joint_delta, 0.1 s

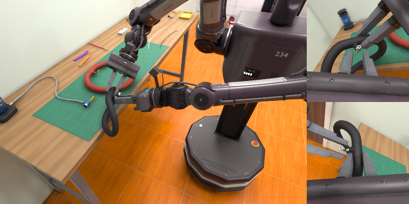R joints 151 -4 108 129 71 -10 -66, 447 -467 131, 84 -5 -55, 26 -84 47, 20. L joints 106 -19 -112 69 3 -5 -89, 462 -425 116, 22 -94 -25, -90 -10 -42, 20. Torso joints 506. Camera 822 -107 564, -63 -33 -71, -44 90 -3

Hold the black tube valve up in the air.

R500500500500500500500480 L500500500500500500500480
